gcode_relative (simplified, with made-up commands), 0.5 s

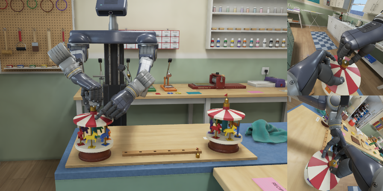R 687 -77 216, 1 3 -100, 30 95 3, 11, tips 17 29 124, 15 65 126, 7 44 70, -10 40 62, -21 41 56. L 692 -47 186, -13 -74 -66, -98 18 0, 43, tips 20 -7 125, 17 -86 126, 6 -44 70, -10 -41 62, -21 -40 56. Base. Camera 1675 20 470, -97 10 -21, 10 99 1

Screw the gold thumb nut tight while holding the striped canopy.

T1 G91 G1 X0.0 Y0.0 Z0.0 A0.0 B0.0 C0.0 S10.5
T1 M100 (thumb) -17.6 2.0 0.0
T1 M100 (index) 16.3 -2.8 -0.1
T2 G91 G1 X0.0 Y0.0 Z0.0 A0.0 B0.0 C0.0 S39.5
